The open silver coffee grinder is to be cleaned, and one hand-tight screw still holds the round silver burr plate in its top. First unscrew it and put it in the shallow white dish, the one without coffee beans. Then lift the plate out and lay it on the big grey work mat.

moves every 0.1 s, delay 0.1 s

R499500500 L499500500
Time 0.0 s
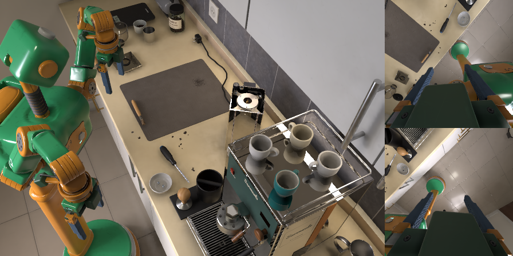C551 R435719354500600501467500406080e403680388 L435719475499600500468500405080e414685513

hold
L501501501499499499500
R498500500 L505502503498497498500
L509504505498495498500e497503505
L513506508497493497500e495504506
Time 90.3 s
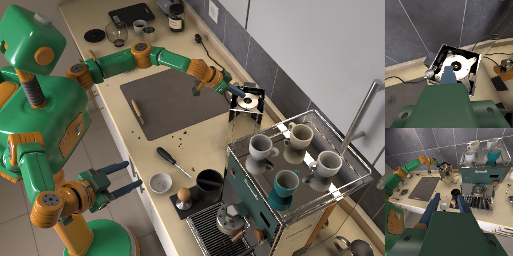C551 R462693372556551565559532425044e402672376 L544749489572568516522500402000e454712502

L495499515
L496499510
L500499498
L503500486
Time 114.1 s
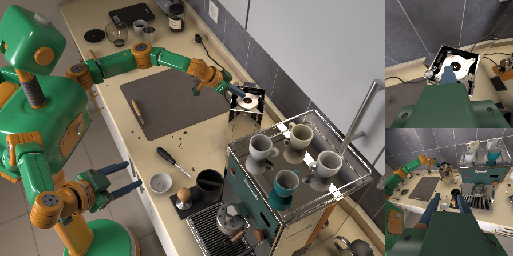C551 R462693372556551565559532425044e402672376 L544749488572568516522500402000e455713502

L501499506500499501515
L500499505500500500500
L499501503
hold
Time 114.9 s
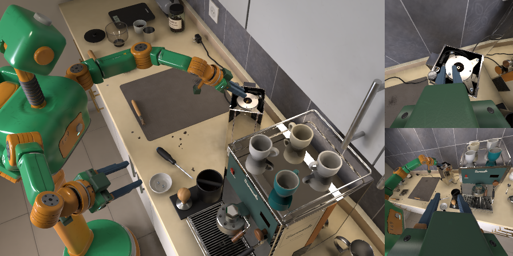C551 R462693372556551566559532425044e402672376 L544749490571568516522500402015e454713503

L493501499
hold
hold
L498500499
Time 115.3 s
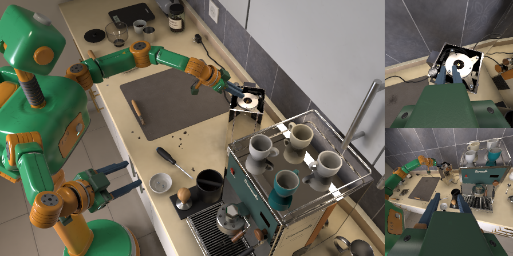C551 R462693372556551566559532425044e402672376 L542749490571568516522500402015e454713504

hold
L498499499500500500485
hold
hold
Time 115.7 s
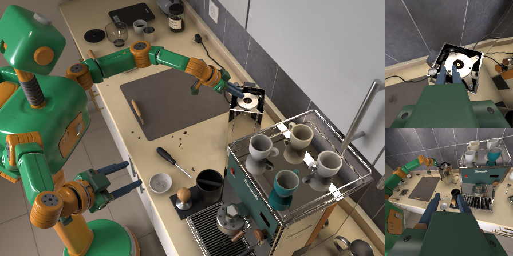C551 R462693372556551566559532425044e402672376 L542749490571568516522500402007e454713504

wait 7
L498500501
hold
hold
hold
L497499501
L497498501
L498496501
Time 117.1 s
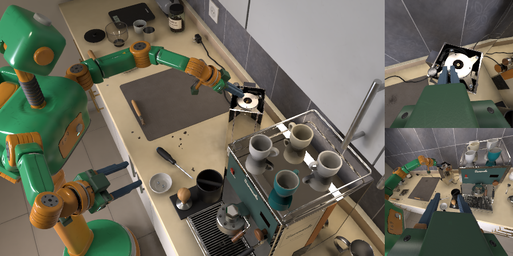C551 R462693372556551566559532425044e402672376 L542749490571568516522500402006e453713504

L497494501
L497494501
L498495500
L499496499
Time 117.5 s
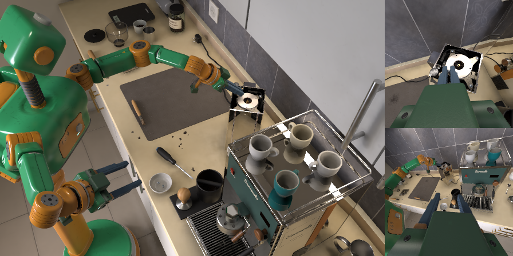C551 R462693372556551566559531425044e402672376 L542747490571568516522500402006e453712504

L499497498
hold
R498500500 L498499500
hold
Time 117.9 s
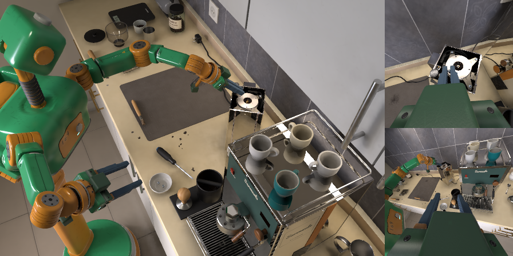C551 R462693372556551566559532425044e402672376 L542746490571568516522500402006e454712504

L498499500
L498495500
L497490499
L492486499
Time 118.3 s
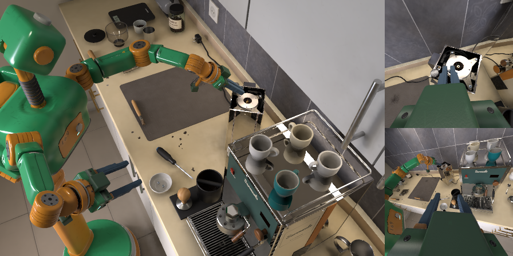C551 R462693372556551565559531425044e402672376 L542746490571568516522500402006e454711504

L484484498
L471491495
L461501490500499501500
L462514480496497504500
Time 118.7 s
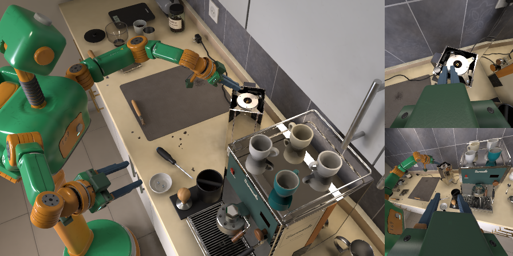C551 R462693372556551566559532426044e402672376 L536740489572568516522500402006e451710508

L470526469492495508500
L477532461491494510500
L479535458490494511500
L476535459490494511500
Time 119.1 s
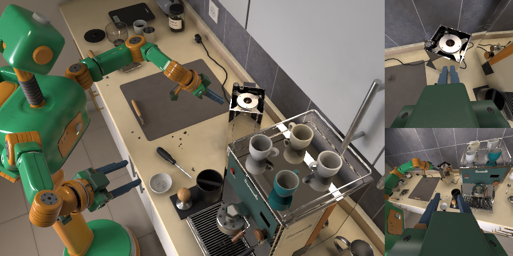C551 R462693372556551565559531425044e402672376 L522750478565575514529494404006e451712508

L472534461490493510500
L469534463491492511500
L467533465491492512500
L464532465491492512500
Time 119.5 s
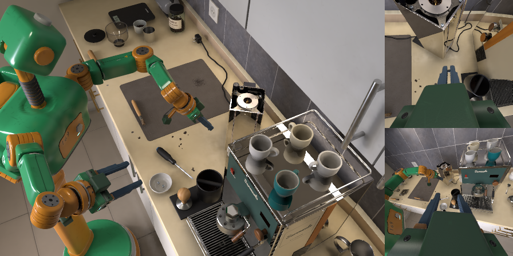C551 R462693372556551566559532425044e402672376 L512765461551585510541487410006e456716500

L462532466492491512500
L460530468492490513500
L458528470493489514500
L455526472494489514500
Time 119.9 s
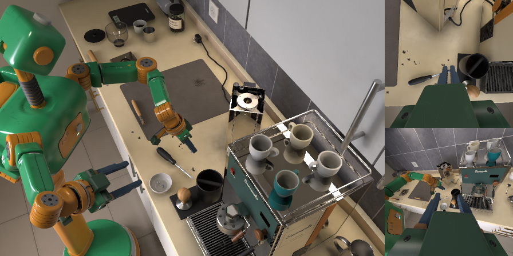C551 R462693372556551565559532425044e402672376 L496778447534594506556485418006e458721491

L452525472494489514500
L450522474494488515500
L449521476495488515500
L458523482497490513500
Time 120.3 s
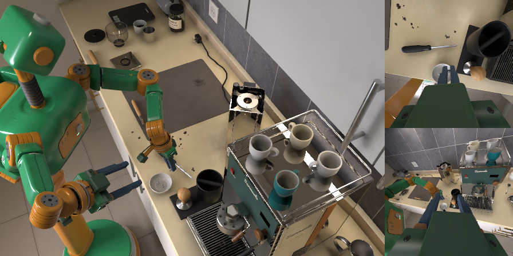C551 R462693372556551566559532425044e402672376 L476789435514599503571492430006e458728484

L471524488498492510500
L485521494
L495516499
L498509500499500500500
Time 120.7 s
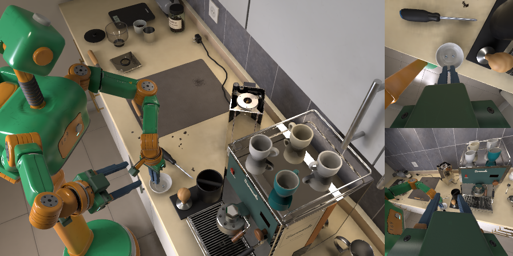C551 R462693371556551566559532425044e402672376 L463798429500600501579501439006e457734479

L499503501
hold
hold
hold
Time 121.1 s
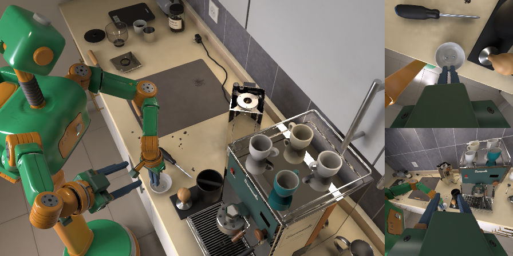C551 R462693372556551566559532425044e402672376 L463801429500600501579500439006e456735479

hold
hold
L500500502
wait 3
L501506501
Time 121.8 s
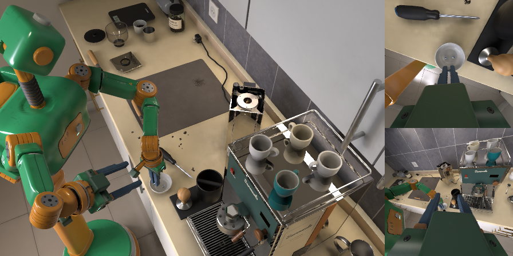C551 R462693372556551566559532425044e402672376 L463801429500600501579500439006e456735479

L503512501
L503514501
L501513501
L500510501
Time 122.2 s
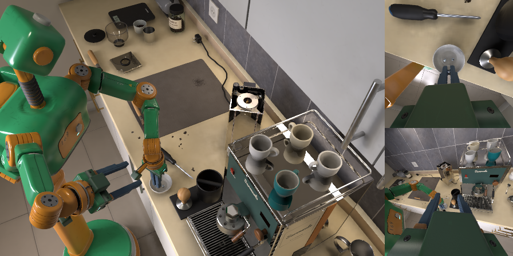C551 R462693372556551566559532425044e402672376 L464805429500600501579501439006e456737479

L500507501
L499505501
hold
L499501501
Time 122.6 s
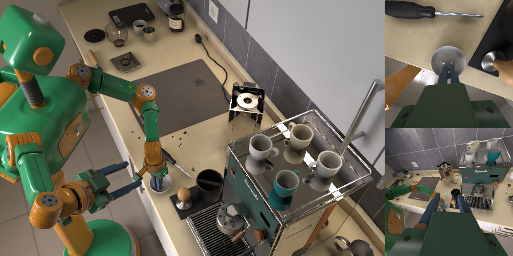C551 R462693372556551566559532425044e402672376 L465808429500600501579500439006e455738478

L499500501500500500510
L499500501500500500506
hold
hold
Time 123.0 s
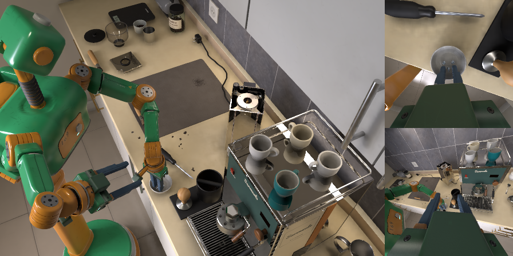C551 R462693372556551566559532425044e402672376 L465809429500600501579501439015e455739478

L499499501
L499495501
L499489501
L499481501
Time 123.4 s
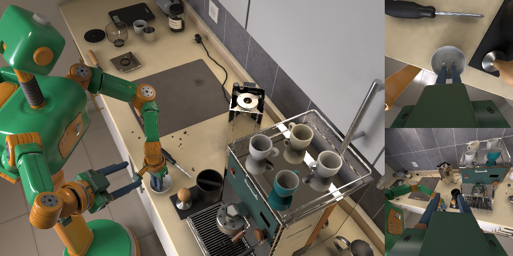C551 R462693372556551566559532425044e402672376 L465808429500600501579500439012e455738478

L499477501
L499485501
L499495501
hold
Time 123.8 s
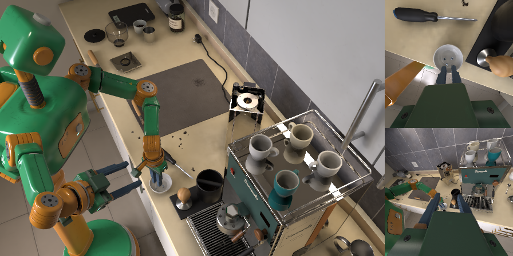C551 R462693372556551566559532426044e402672376 L465800429500600500579500439012e456735479

hold
L499489501
L498475501
L498460501
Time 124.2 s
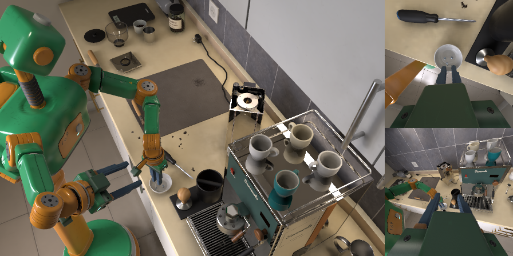C551 R462693372556551566559532426044e402672376 L465797429500600501579501439012e457734479

L500450501
L504449501
L510454502499502500519
L521468502496509497500
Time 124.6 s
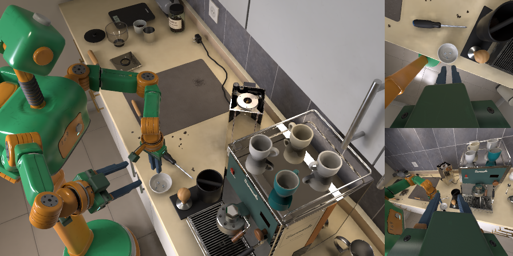C551 R462693372556551566559532426044e402672376 L466776429500600500579500439012e459725479

L533482503494517493500
L543489507494520490500
L550490511494520488500
L552488514495519486500
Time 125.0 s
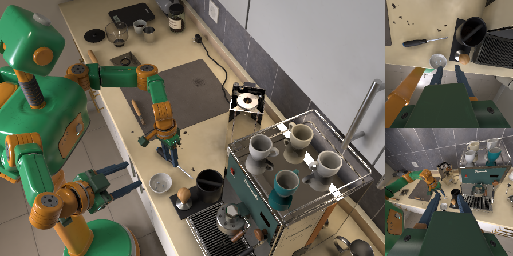C551 R462693371556551566559532425044e402672376 L482768431509599491562487422031e459719483

L551486516497518484500
L550484520499517483500
L549482523500515482500
L546480526502513481500
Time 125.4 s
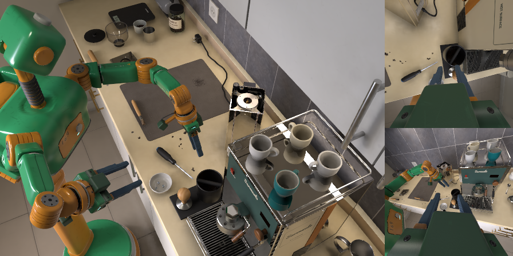C551 R462693372556551566559532425044e402672376 L504762438526595482535473410031e459717488

L544478529504513481500
L542477532505512481500
L539476534506510481500
L537474536508509481500
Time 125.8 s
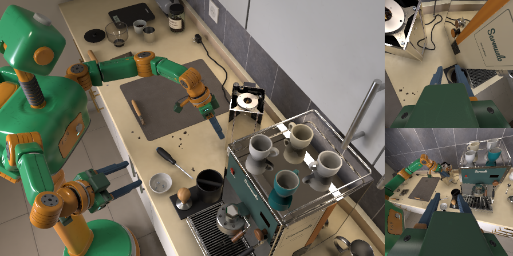C551 R462693372556551566559532425044e402672376 L524753450546586479509472404031e458714494

L534474538509509481500
L531473541511508481500
L529473542512506482500
L525479539512505483500
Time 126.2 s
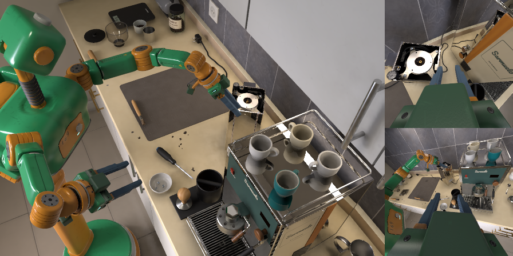C551 R462693372556551566559532425044e402672376 L539742466565574483490486402031e456712499

L519489532511505485500
L512505521507503491500
L505518510503500496500
L501520503
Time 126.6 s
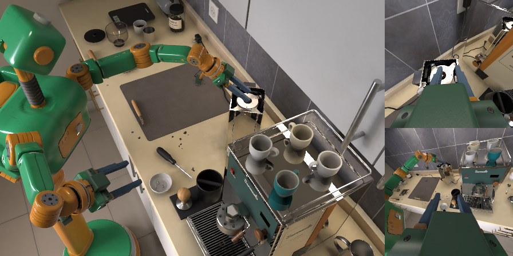C551 R462693372556551566559531425044e402672376 L546740478575565486483500402031e454713503

L499515500
L498508499
hold
L497500500
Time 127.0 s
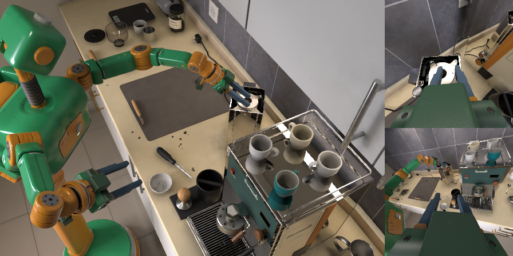C551 R462693372556551566559532425044e402672376 L547746478576564487483500401031e454716504

hold
hold
hold
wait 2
L497499499
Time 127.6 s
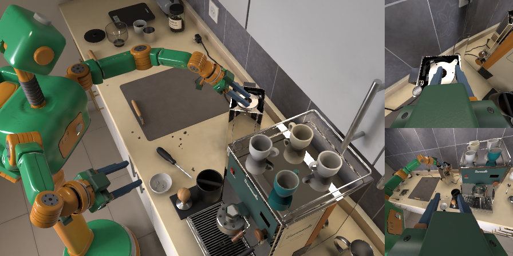C551 R462693372556551566559532425044e402672376 L547746478576564487483500401031e454716504

hold
L497499499
hold
L498499499
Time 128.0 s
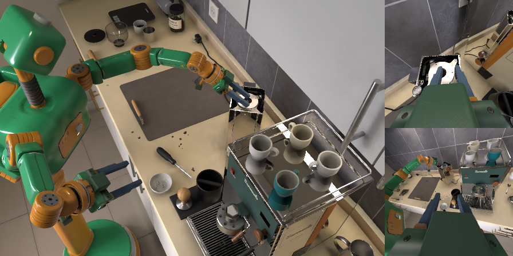C551 R462693372556551566559532425044e402672376 L546746478576564487483500401031e454716504

hold
L499501499
L499503498
L499505498
L499505499
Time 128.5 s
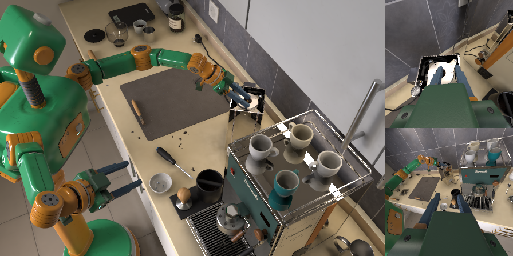C551 R462693372556551566559532425044e402672376 L547747477576564487483500401031e454716504

L499504499
L499503499
L499503499
L498503499
